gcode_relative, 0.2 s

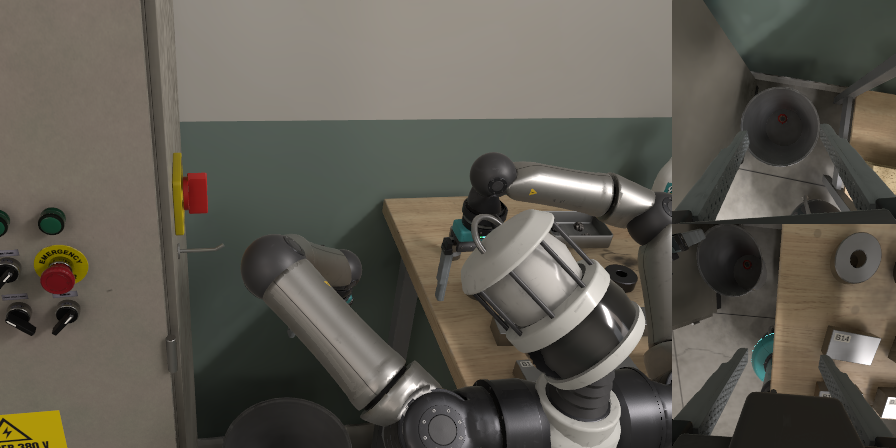R 339 12 1010, 0 0 -100, 0 -100 0, 80. L 492 241 812, 39 11 -91, 26 -97 0, 80. Camera -507 445 1739, 81 -19 -56, -18 -98 7

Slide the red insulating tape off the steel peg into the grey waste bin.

T2 G91 G1 X-0.2 Y-2.4 Z9.3
